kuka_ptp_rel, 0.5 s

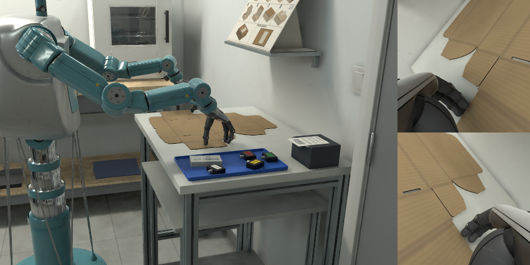R joints 55 20 -25 55 39 -67 -12, 643 -263 938, -7 -3 -100, 94 33 -8, 76, tips 15 2 125, 21 93 126, 4 93 125. L joints 54 20 -36 66 34 -72 11, 619 215 939, -13 2 -99, -97 19 13, 51, tips 15 -15 124, 21 -81 125, 4 -79 125. Torso joints 383. Base. Camera 245 -1696 1442, 21 93 -30, 98 -22 1

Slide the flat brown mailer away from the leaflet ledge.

R: PTP_REL {A1 -11.08, A2 7.06, A3 1.56, A4 22.59, A5 0.47, A6 -9.90, A7 7.94}
R: GRIP(75.0)
L: PTP_REL {A1 -9.37, A2 6.07, A3 0.83, A4 20.95, A5 -0.76, A6 -8.99, A7 8.33}
L: GRIP(49.4)
L: SET_index({index_x -0.3, index_y 2.1, index_z -0.1})
